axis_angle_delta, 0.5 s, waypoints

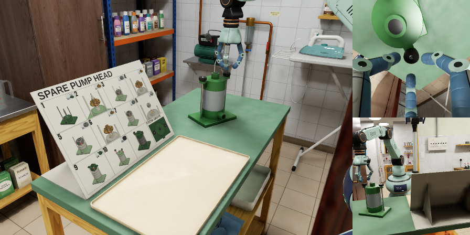R 538 -256 1018, -1 0 -100, 19 -98 0, 40, tips 0 -28 146, 23 14 145, -25 14 146. Base. Camera 147 805 1296, 46 -78 -42, -86 -51 1

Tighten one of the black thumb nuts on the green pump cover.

position: -1.6 0.8 6.0; rotation: -0.10 -0.12 0.99 33.2; gripper: 4.3; thumb: 0.0 -0.1 0.0; index: 0.3 0.1 0.1; middle: -0.1 0.1 0.0
base: 0.0 0.0 0.0
